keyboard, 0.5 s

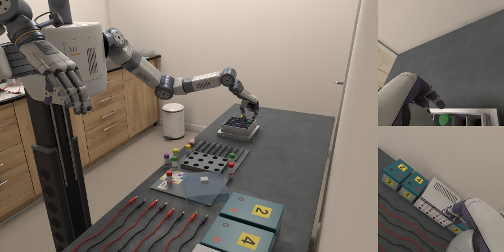R -276 209 653, 0 100 0, 89 0 -45, 96, tips 15 -12 123, 21 106 124, 4 106 125, -13 107 122, -28 104 102. L 283 528 1383, 0 100 -1, -100 0 -5, 14, tips 15 -26 124, 15 -67 125, 7 -44 66, -10 -41 58, -22 -41 51. Base. Camera 632, -1 38 92, 100 1 0

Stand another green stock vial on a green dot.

L> a41 r6 s102 z4 index 0 -1 0 middle 0 0 3 ring 0 0 2 little 1 2 4
